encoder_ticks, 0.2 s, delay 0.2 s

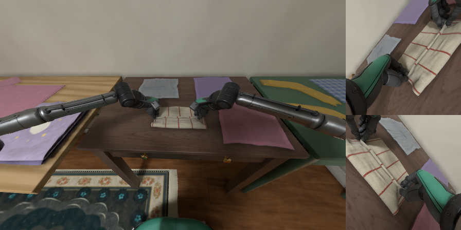R joints 87 46 -83 106 51 -61 45, 569 -114 789, 0 0 -100, 93 36 0, 0, tips 17 46 122, 22 58 126, 4 55 125, -12 50 122, -28 53 109. L joints 89 50 -86 105 55 -53 42, 576 102 789, 2 -1 -100, -93 38 -2, 0, tips 15 -38 125, 22 -51 126, 4 -48 126, -13 -47 122, -28 -49 109. Torso joints 153. Base. Head 3 32. Camera 182 -19 1196, 70 6 -71, 5 -100 -3
3038,2573,1104,3252,2634,1351,2561,0,17,46,122,22,58,126,4,55,125,-12,50,122,-28,53,109,3061,2621,1064,3244,2678,1442,2526,0,15,-38,125,22,-51,126,4,-48,126,-13,-47,122,-28,-49,109,153,0,0,2048,2082,2411

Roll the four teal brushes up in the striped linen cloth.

3043,2576,1107,3258,2640,1343,2560,0,18,64,112,20,42,119,5,48,121,-12,50,122,-27,53,109,3065,2626,1068,3251,2685,1434,2523,0,17,-53,119,20,-41,122,5,-44,123,-13,-47,122,-28,-50,109,153,0,0,2048,2082,2411
